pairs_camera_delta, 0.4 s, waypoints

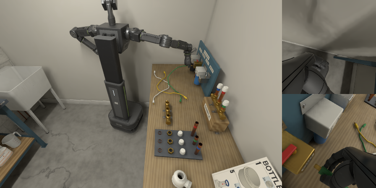R 514 -306 1397, 32 34 89, -8 94 -33, 12, tips 16 28 104, 21 53 105, 7 52 105, -9 36 47, -18 35 43. L -357 -420 1641, 87 46 -15, -1 -30 -95, 81, tips 13 10 103, 18 -89 104, 3 -90 105, -11 -90 102, -24 -88 86. Base. Camera 1723, -5 -75 -66

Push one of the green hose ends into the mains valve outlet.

R: position x=+4 y=-2 z=-1 rotation rx=+0.0 ry=-0.2 rz=-0.2 grip=-12 thumb thumb_x=+2 thumb_y=+31 thumb_z=-17 index index_x=-4 index_y=-15 index_z=-6 middle middle_x=-3 middle_y=-14 middle_z=-8 ring ring_x=+0 ring_y=+0 ring_z=+0 little little_x=+1 little_y=-1 little_z=+1 | L: position x=+0 y=+0 z=+0 | base forward=+0 left=+0 turn_left=+0.0
